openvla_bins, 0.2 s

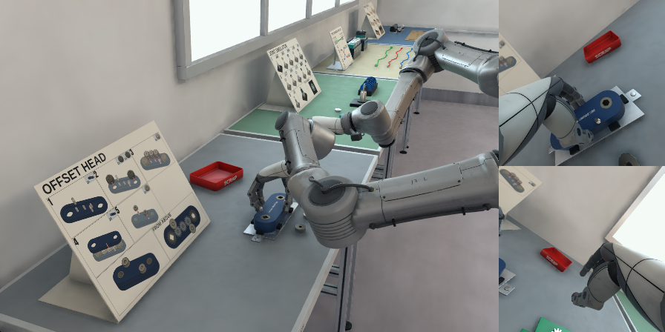R 159 -46 1499, -45 73 52, -79 -59 14, 23, tips 14 23 134, 16 78 135, 7 47 80, -11 44 71. L 64 105 1335, 0 92 39, 93 15 -34, 52, tips 13 -16 134, 25 -83 135, 7 -84 135, -11 -84 131. Base. Camera 654, 1 -92 -39

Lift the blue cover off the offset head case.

128 128 128 128 128 128 57 128 128 128 128 128 128 128 128 128 128 128 128 128 120 125 128 128 128 91 128 128 128 128 128 128 128 128 128 128 128 128 128 128 128
